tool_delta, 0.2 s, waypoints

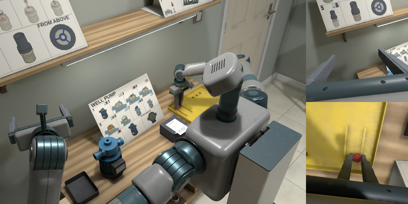R 148 1112 1403, 0 100 0, -75 0 -66, 24. L -356 543 647, -44 28 85, 89 3 45, 128. Base. Camera 1939, -1 61 79, 100 1 0

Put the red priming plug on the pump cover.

R500500483500500500476 L500500500 B500500500
